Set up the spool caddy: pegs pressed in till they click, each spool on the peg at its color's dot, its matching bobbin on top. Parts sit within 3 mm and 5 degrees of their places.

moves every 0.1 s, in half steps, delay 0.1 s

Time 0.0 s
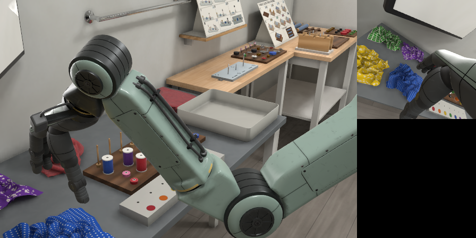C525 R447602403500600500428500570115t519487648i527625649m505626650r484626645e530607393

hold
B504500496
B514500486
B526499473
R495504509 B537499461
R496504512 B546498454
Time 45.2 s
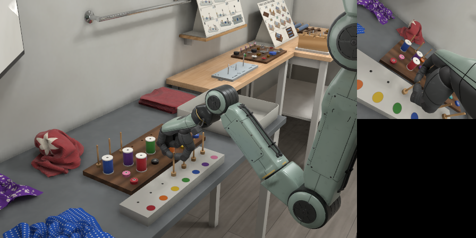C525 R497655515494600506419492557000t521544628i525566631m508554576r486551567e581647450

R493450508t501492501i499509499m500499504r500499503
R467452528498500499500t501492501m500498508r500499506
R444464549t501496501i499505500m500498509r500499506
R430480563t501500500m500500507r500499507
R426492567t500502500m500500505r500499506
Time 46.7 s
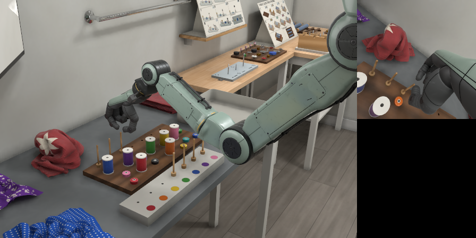C525 R453654556496600502418496557006t522538629i524575631m508552589r486549580e542626486

R501526498
hold
hold
hold
Rt500501500i500498500
Rt500504500i500495500
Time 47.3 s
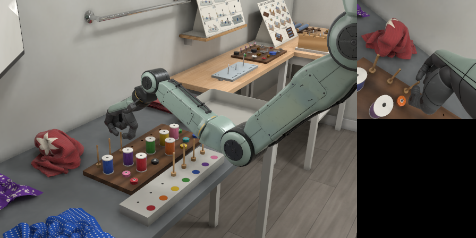C525 R452659556496600503418495557006t522538629i524575631m508552589r486549580e543627485

hold
Rt500504500i501495500
Rt500503500i501495500
Rt500503500i501495500
Rt500503500i500495500
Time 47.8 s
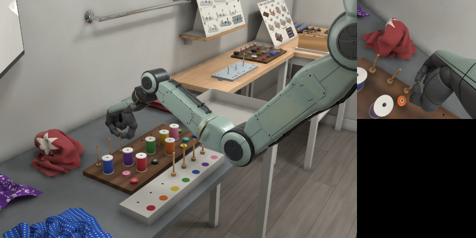C525 R453659556496600503418495557000t522543629i525567631m508552589r486549580e543627485

Rt500499500i500499500
Rt501502498i501497498m500500499r500500499
Rt501505497i501495496m500500496r500500496
Rt501508496i501493496
Rt501507497m500500496r500500496
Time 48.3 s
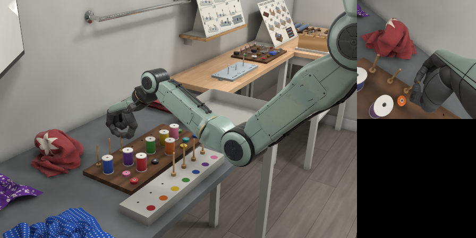C525 R453659556496600503418495557000t522544628i525564630m508552587r486549577e543627485

Rt501507497m500500496r500500497
Rm500500496r500500497
Rm500500496r500501497
R500498500i501493497m500500496r500501497
R500486500
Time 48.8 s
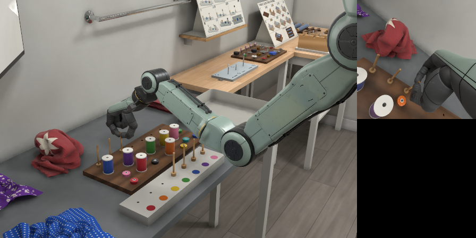C525 R453659556496600503418495557000t522545628i525564630m508552581r486549572e543627485

R500470500m500500497r500501497
R503450497
R509436488m500501498r500501498
R521436468502500501500
R537444446
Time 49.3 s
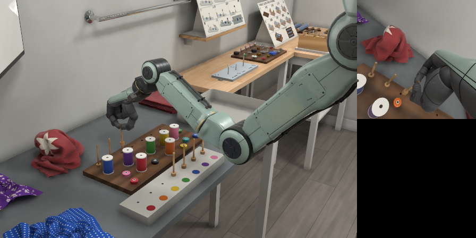C525 R453649555495600504418494557000t522545628i525564631m508553577r486551568e542626486

R550466429
R557486421
R558498418498500499500
R557498417
R558498418
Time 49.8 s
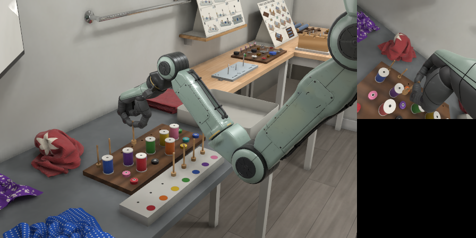C525 R468640534494600505418492557000t522545628i525564631m508553576r486551568e554637472

R558498418
R558502418
R558508418501500498500
R552526424
R543542435
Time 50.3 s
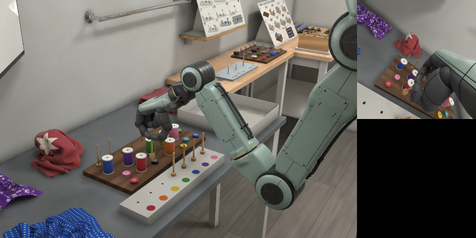C525 R483640513494600506419491557000t522545628i525564631m508553576r486551568e565644460

R528548462498498499500
R513542484
R504524495
R501508498
hold
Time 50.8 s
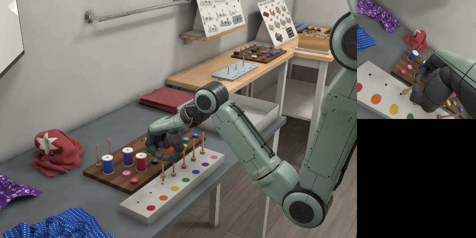C525 R489650504494600506418492557000t522545628i525564631m508553576r486551568e578647450

hold
R498504499
R496508499
R498508499
R500506500
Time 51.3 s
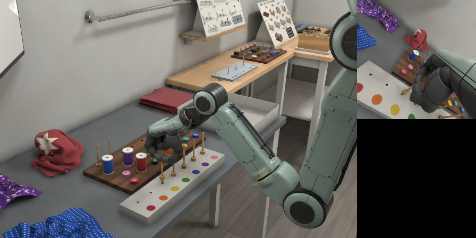C525 R489652503494600506418492557000t522545628i525564631m508553576r486551568e578647450

R500506500
R500506500
R500506500
R500506500
hold
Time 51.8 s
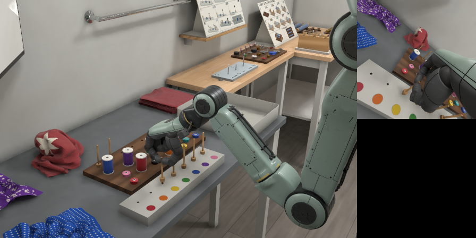C525 R489653503494600506418492557000t522545628i525564631m508553576r486551568e579647449

hold
hold
R501504503t502512494i503488492m500500501r500500501
R503506503t503520489i504482487
R503508503t504522487i505480485
R502510501i505479485m500501499r500500499
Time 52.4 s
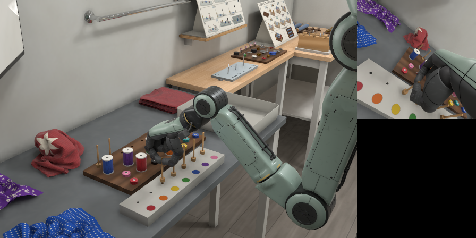C525 R489653504494600506418492557000t522545628i525564630m508553577r486551569e579647449

R500514500
R500514500t503522487
R500516500
R500520500
R500522500
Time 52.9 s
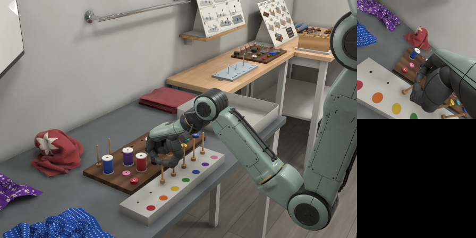C525 R489655504494600506418492557000t522545628i525564630m508554576r486551568e580647448

R500520500
hold
hold
R500510500t501512494i502488493
R500506500t500501500i500499500
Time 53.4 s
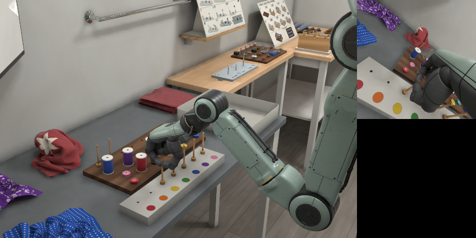C525 R489656504493600506418491557000t522545628i525564630m508554576r486551568e581647448

R500502500t500499500i499500500
R500500500i497501500
R500498500t500499500i499501500
R499492502t500499500i499501500
R499470504t500495500i499505499m500500501r500500501
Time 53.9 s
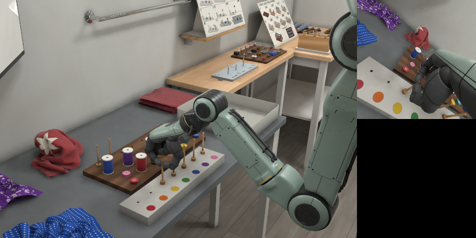C525 R489656504494600505418492557000t522543628i525566631m508554576r486551568e580648448

R493450508t500491502i499510499m500499506r500498506
R470452527t500493501i499508500m500500507r500497508
R446466550t500498500m500500507r500498508
R430482563498500499500m499500506r500500506
R426492567t500503500m499499505
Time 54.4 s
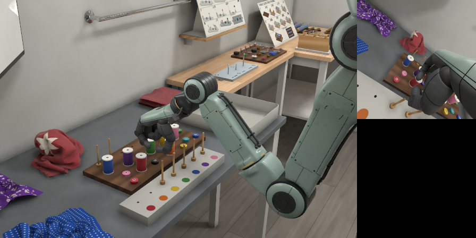C525 R478645513494600505418493557009t522536628i524575631m508554585r486548578e565644459

R428496568500500500500m500499504r500500502
R429496566500500500500
R427496566m500500502
R426498567
R426504567
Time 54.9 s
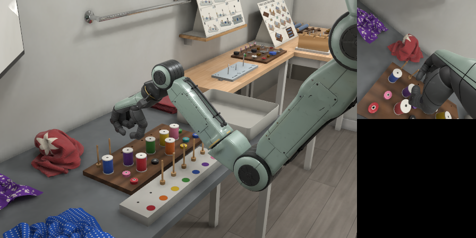C525 R460644530496600504418494557006t522538629i524575631m508553589r486548579e550636471

R429514564501502503500
R445540551499502502500
R462562537
R479562520
R494548504
